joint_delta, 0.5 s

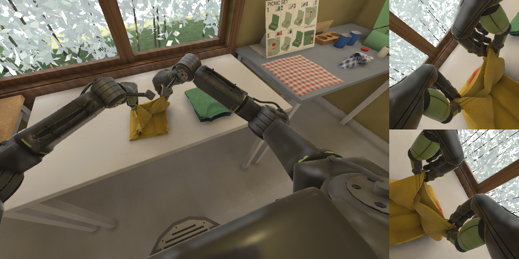R joints 57 23 -47 83 46 -63 -2, 635 -83 109, 24 0 -97, 74 64 18, 2, tips 17 34 123, 21 53 125, 5 48 126, -13 47 122, -28 49 109. L joints 71 23 -74 89 32 -68 49, 617 39 110, 22 4 -97, -94 28 -20, 1, tips 14 -31 123, 18 -48 125, 5 -47 126, -13 -47 122, -27 -49 109. Torso joints 344. Base. Head -20 52. Camera 94 -26 545, 58 -21 -79, -34 -94 0

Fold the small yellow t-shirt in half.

R445515493566417528559498t500514495i499492496m500494497r500501500l500500500 L465531483549434530526499t503482494i502512495m499505497r500500500l500500500 B500500500
